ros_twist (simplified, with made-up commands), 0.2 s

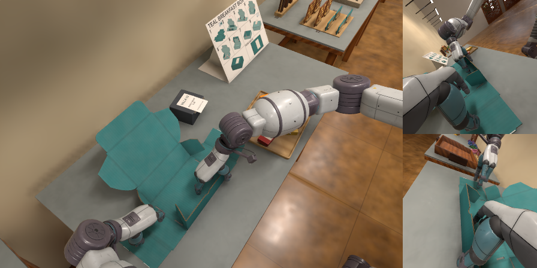R 673 146 30, -9 -11 -99, 35 93 -13, 64, tips 23 2 154, 20 117 154, 9 54 86. L 702 409 56, 3 -16 -99, -5 99 -16, 42, tips 21 -15 153, 21 -100 155, 8 -54 91. Base. Camera 375 533 942, 42 -45 -79, -73 -68 1

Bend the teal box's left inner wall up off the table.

right_twist: {linear: {x: -0.001, y: 0.002, z: -0.004}, angular: {x: 0.00, y: 0.00, z: 0.00}}
right_gripper: {position: 0.063}
right_thumb: {thumb_x: 0.000, thumb_y: -0.006, thumb_z: 0.000}
right_index: {index_x: 0.000, index_y: 0.005, index_z: 0.001}
right_middle: {middle_x: 0.000, middle_y: 0.000, middle_z: 0.000}
left_twist: {linear: {x: -0.036, y: 0.054, z: 0.013}, angular: {x: 0.04, y: 0.14, z: -0.45}}
left_gripper: {position: 0.043}
left_thumb: {thumb_x: 0.003, thumb_y: 0.006, thumb_z: -0.020}
left_index: {index_x: 0.002, index_y: 0.001, index_z: -0.036}
left_middle: {middle_x: 0.000, middle_y: -0.003, middle_z: 0.008}
cmd_vel: {linear: {x: 0.000, y: 0.000}, angular: {z: 0.00}}
